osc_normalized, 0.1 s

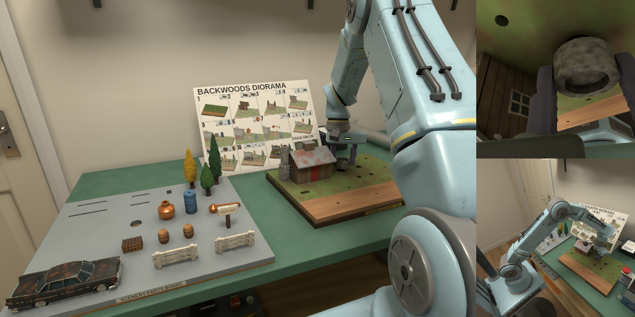R 550 -229 58, -18 10 -98, -47 -88 0, 43. Base. Camera -37 244 370, 88 -26 -39, -29 -96 -3

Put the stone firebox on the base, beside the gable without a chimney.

[0.000, 0.000, -0.008, 0.000, 0.000, 0.000, -0.07, 0.000, 0.000, 0.000]
